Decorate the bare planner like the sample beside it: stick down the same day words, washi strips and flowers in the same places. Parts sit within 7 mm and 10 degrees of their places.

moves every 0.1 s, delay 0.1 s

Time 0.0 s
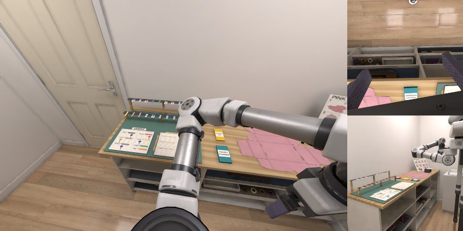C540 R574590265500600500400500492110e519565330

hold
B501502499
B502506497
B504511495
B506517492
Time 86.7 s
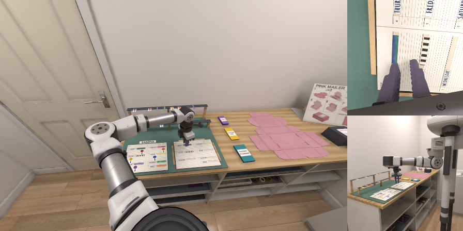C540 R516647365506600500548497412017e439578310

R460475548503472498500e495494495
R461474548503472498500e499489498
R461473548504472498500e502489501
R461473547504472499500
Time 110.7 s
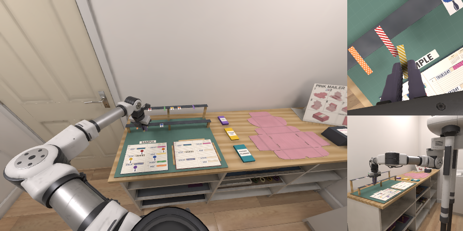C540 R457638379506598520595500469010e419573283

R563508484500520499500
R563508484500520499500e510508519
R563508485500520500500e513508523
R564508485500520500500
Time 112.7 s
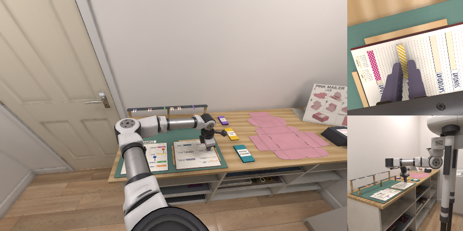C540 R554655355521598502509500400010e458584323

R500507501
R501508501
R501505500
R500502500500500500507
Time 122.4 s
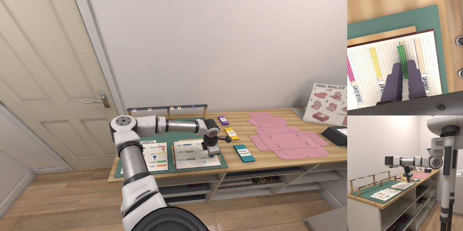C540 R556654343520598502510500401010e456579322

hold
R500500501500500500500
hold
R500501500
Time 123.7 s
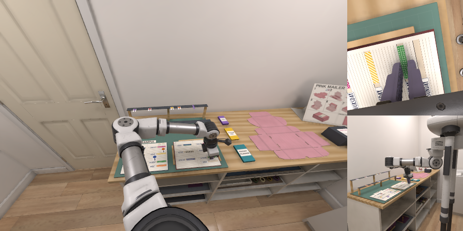C540 R556657343521598502509500400010e456581323

hold
hold
hold
R500496500
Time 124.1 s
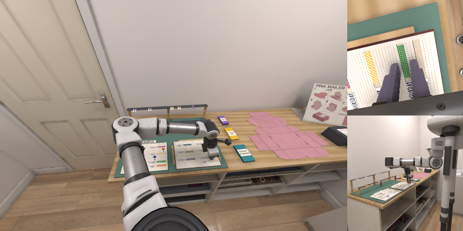C540 R556657343521598502509500400017e456581323

R500492500
hold
hold
hold
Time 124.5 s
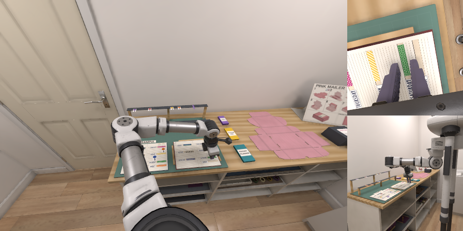C540 R556655343521598502509500400017e456580323

R496501494497500511500
R493502488494501521500
R496504490495501517500
R498506496498500507500
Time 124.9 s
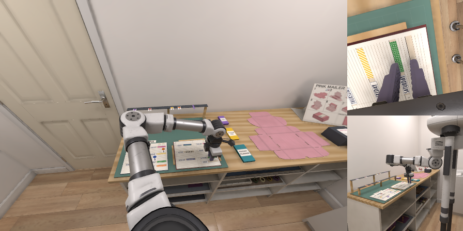C540 R554656339501600497509496400017e466576327

R498508499
R499508500
R501506500
hold
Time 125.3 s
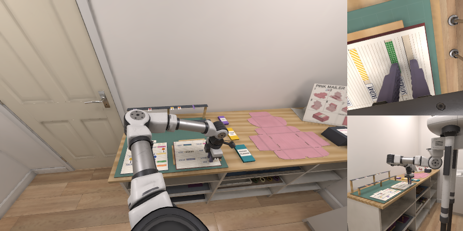C539 R554658339500600497509497400017e467577327

R502501500
R504497500
R510496501
R512498501
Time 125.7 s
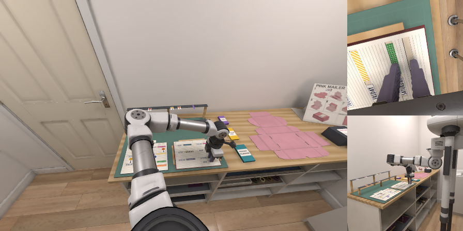C540 R555657339500600496509496400017e467576327

R509504500
R504508500
R501506500
hold
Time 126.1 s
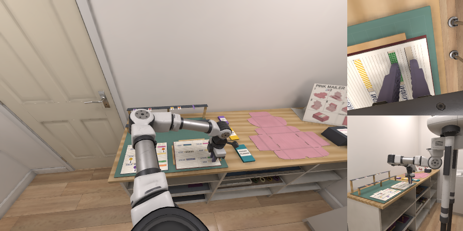C539 R558658340500600497509497400017e470577329

R502501500
R504497501
R509496501
R512498501
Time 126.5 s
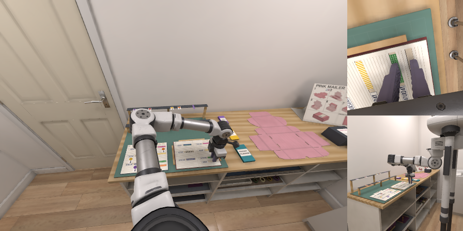C540 R559657340500600496509496400017e471577329

R509504500
R504508500
R500506500
hold
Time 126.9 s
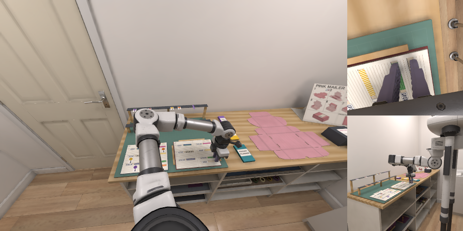C539 R562658340500600497509497400017e474577330

hold
R500498500
R497491501499499500500
R486488506500492499500
R471489512501484498500
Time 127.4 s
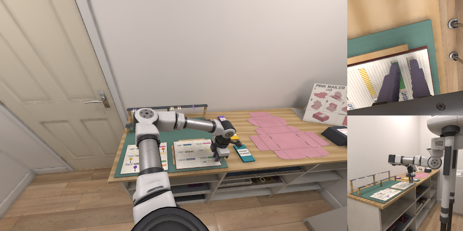C540 R561656340500600496511496401017e471575329

R456491518501480497500
R447491521501480497500
R442490523501480498500
R442490523501480498500
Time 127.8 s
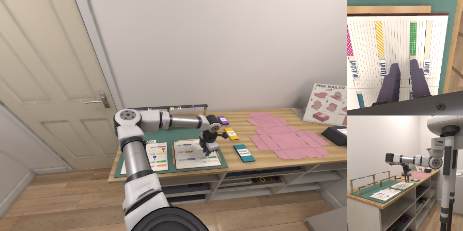C540 R545652346505600498534497406017e457573322

R442490523502480498500
R442490523502480499500
R442489523502480499500
R442490524502479499500
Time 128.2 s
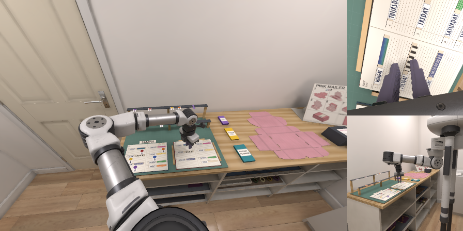C540 R517647357508600503563498422017e436569306

R441490524502479499500
R441490524502480499500e478500473
R442490524503480499500
R442490524503480499500
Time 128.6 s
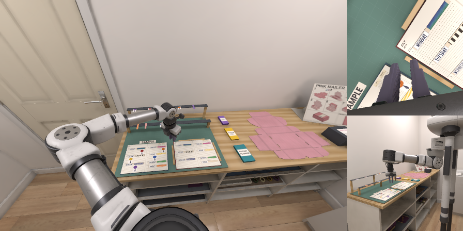C540 R496643366508599508581498441017e429569297

R441490524503480499500
R440490523502480500500
R440491523502480500500
R441492524503480500500
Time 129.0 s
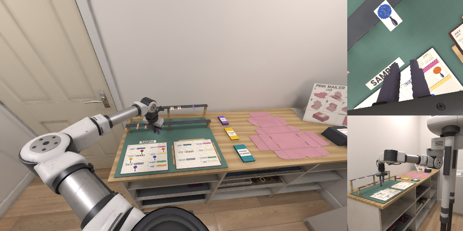C540 R471639376506599514594499467017e423568289

R444495523503480500500
R449498521503480501500
R460500516503482501500
R471501511502485501500
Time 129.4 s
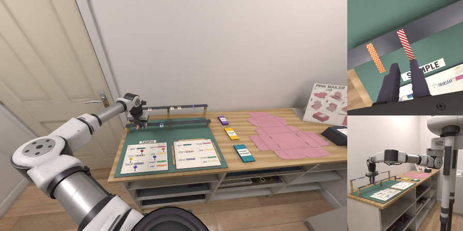C540 R445637386501598519600499499017e422568287

R485501506
R495500502500497501500
hold
hold
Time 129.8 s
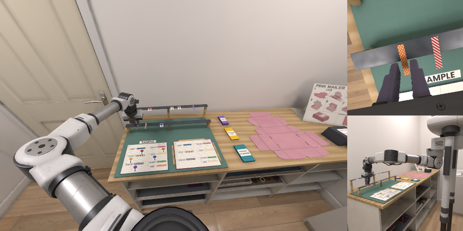C540 R439637388498598520600500509017e422569288

hold
hold
R500506500
R500511500501501500497
R500511500
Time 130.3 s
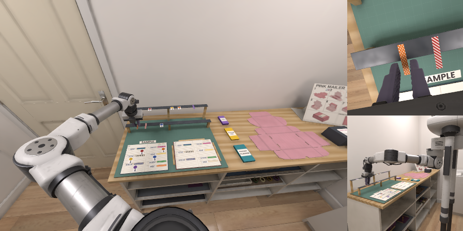C540 R439637388498598520600500510017e422569288

R499506500
hold
R500501500499500500497
hold
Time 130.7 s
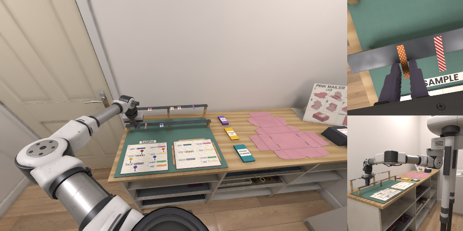C540 R439640388498598521600500509011e422570288

R500500500500500500497
hold
R500499500
R500494499
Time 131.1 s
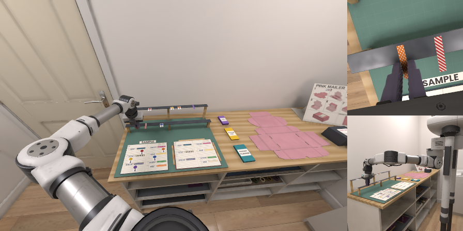C540 R439640388498598521600500509010e422570288

R503489497500501500500
R515490492500508500500
R529496487500515500500
R543500482500520500500
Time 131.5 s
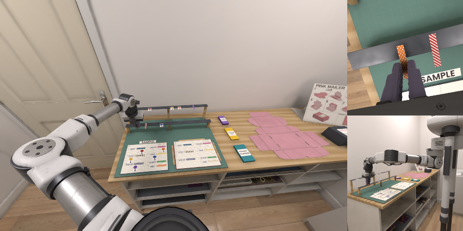C540 R443637386499598521600500501010e421568286

R553503478500520500500
R558505475500520500500
R558507474500520499500
R558507475500521499500
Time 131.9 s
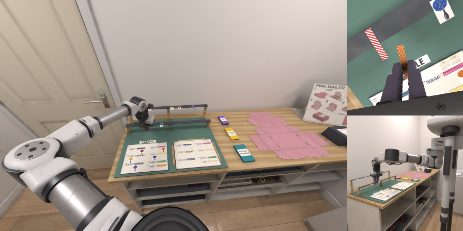C540 R465639376505598520596501473010e421567285

R558508475500520500500
R558508475500520500500
R557508475499520500500
R557508475499520499500
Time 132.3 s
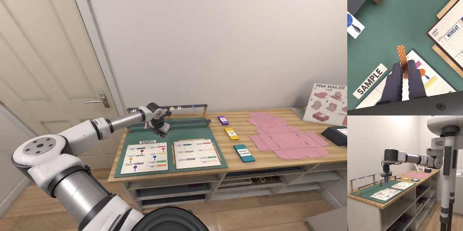C540 R486642367510598518586501449010e423568288

R557508475500520499500
R557508474500520500500
R557507474500520500500e519508527
R557507475500520500500
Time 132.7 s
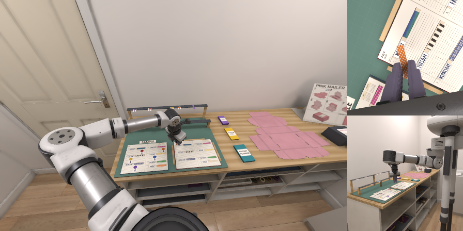C540 R514645355515598514565501424010e431570301

R557508475500520499500
R557508475500520499500
R557508475499520500500
R553508476500520500500
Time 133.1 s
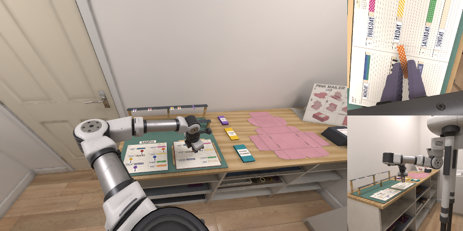C540 R538649345519598508540500408010e444574314

R547509478500520500500
R533511485500518499500
R520513491500514499500
R508509496500508499500
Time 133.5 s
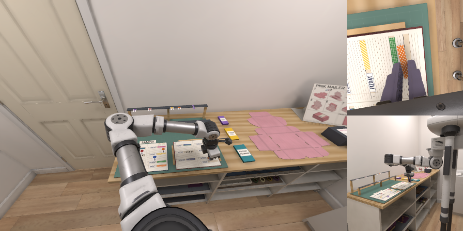C540 R554652337520598503516500401010e454576321

hold
hold
R501505500500501500500
R502509500
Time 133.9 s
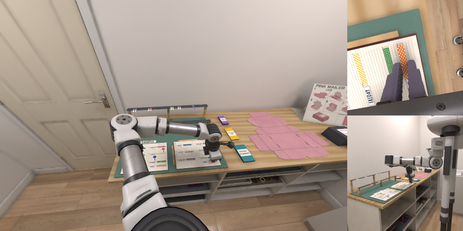C540 R556655336521598502509500400010e456578322

R501508500
R500504501500500500507
hold
hold
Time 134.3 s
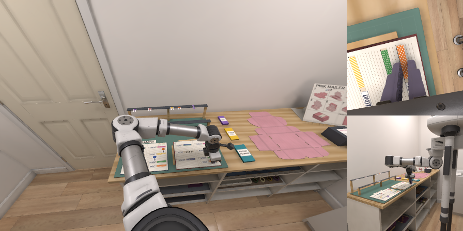C540 R557658336521598502508500400010e457579323

hold
R500499500
R500496500
R500492500
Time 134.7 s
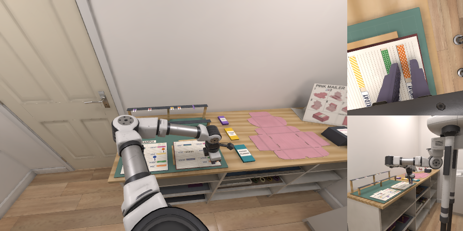C540 R557658336521598502508500400017e457579323

hold
R500497500
hold
hold
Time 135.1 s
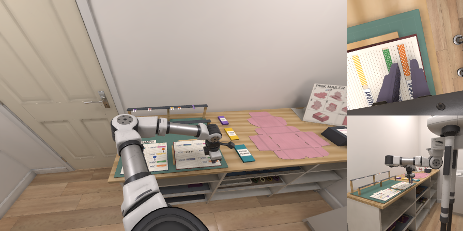C540 R557655336521598502508500400017e457578323

R496501493497500512500
R493502487494500521500
R496503489496500517500
R498505496
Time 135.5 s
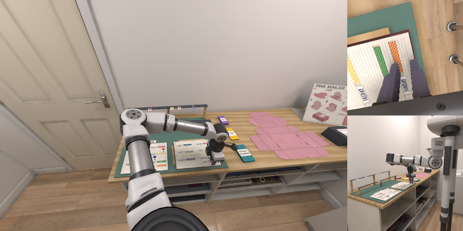C540 R555656333503600497509496400017e464574326

R499508499
R500509500
R501506500
hold
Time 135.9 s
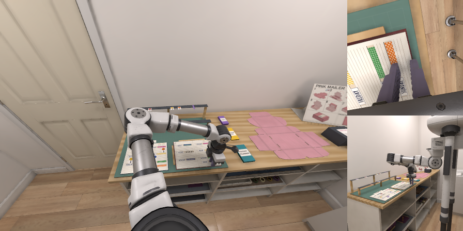C539 R555658333500600497509497400017e467574328

R502500500499500500500
R504496500
R510496501
R512498501
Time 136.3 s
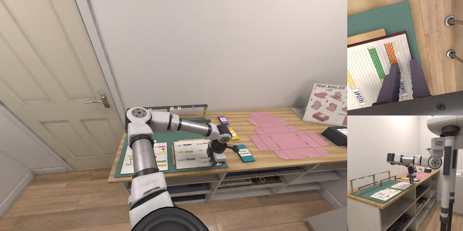C540 R556657333500600496509496400017e469574328

R509504501
R504508500
R501506500
hold
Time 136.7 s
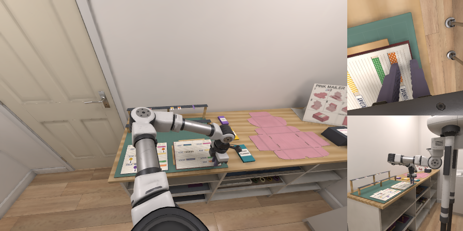C540 R559658333500600496509496400017e471575329

R501500500
R504496500
R509496501
R512498501
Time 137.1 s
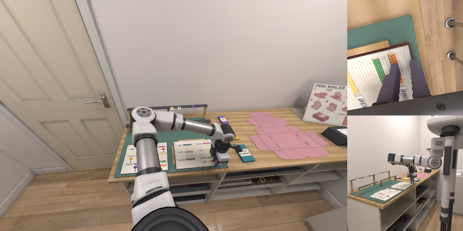C540 R560657333500600496509496400017e472574329

R509504500
R504508500
R500507501
hold
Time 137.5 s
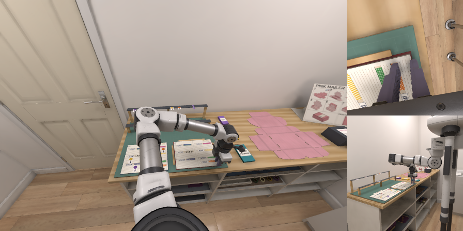C539 R563658334500600496509496400017e475575330

hold
R499497500
R497490502500499500513
R488486510500492499500
R476487520501484498500
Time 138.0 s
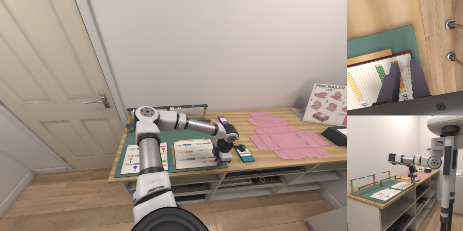C540 R562656334500600496509496401017e474574330

R463487530501480497500
R454486537501480497500
R450484541501480498500
R449484541501480498500
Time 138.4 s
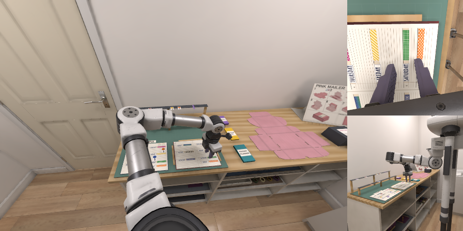C540 R548650345505600498534497406029e460571324

R450484540502479498500
R449484541502479499500
R450484541502480499500
R450484541502480499500
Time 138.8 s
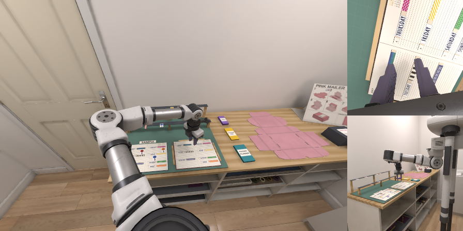C540 R527644362507600502560497420029e446568315

R449484541503480499500
R449484541503480499500
R450483541502480499500
R450481541502480499500
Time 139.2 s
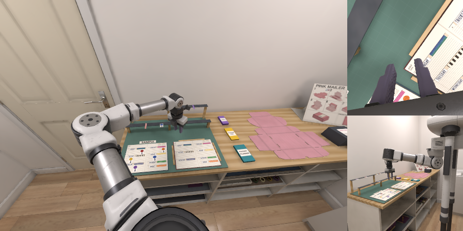C540 R503636381508599509583498444029e439565308

R450480541503480499500
R450479540503480500500
R450479540503480500500
R450480540503480500500
